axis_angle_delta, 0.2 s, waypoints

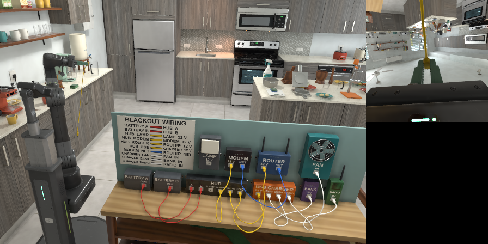R 420 -42 592, 55 -82 -18, 83 56 0, 12. Base. Camera -1367 -887 983, 91 9 -40, 11 -99 2

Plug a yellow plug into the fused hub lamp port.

position: 0.0 0.0 0.0; gripper: 0.0
